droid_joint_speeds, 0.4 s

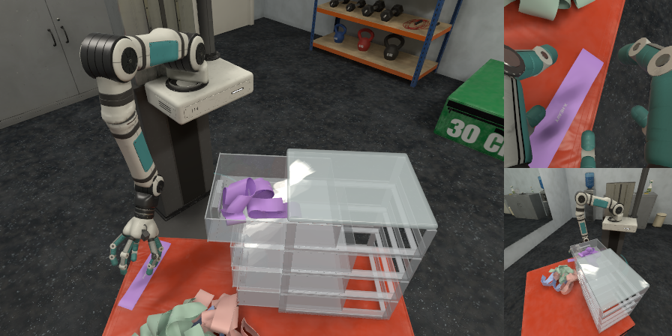R joints 61 65 123 -1 -47 108, 297 -419 548, 32 -55 -77, -94 -27 -20, 106, tips 0 -61 147, 57 -19 147, 36 49 146, -36 49 147, -58 -19 147. Torso joints 567. Camera 989 -579 1464, -55 52 -65, 69 73 0

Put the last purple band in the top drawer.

[0.01, 0.26, -0.20, 0.00, -0.07, 0.01, 0.33, 0.000, 0.000, 0.000, 0.000, 0.000, 0.000, 0.000, 0.000, 0.000, 0.000, 0.000, 0.000, 0.000, 0.000, 0.000, 0.000]
